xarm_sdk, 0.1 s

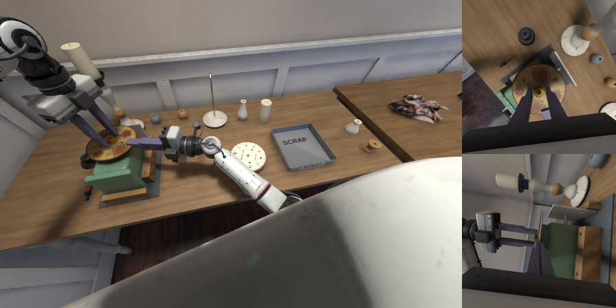R 552 147 153, 44 90 0, 0 0 -100, 1. L 583 208 173, 0 0 -100, 81 -59 0, 34. Base. Head -22 54. Camera 138 -27 533, 54 -22 -81, -37 -93 0
right.set_servo_cartesian([551.8, 147.0, 152.8, -90.0, 0.0, -25.9])
right.set_gripper_position(4)
left.set_servo_cartesian([582.7, 207.7, 173.0, 179.8, 0.0, 53.9])
left.set_gripper_position(229)
base.move(0.0, 0.0, 0.0)
head.move(-22.0, 54.1)

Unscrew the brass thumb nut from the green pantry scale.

right.set_gripper_position(0)
left.set_servo_cartesian([582.6, 207.5, 173.0, 179.8, 0.0, 25.0])
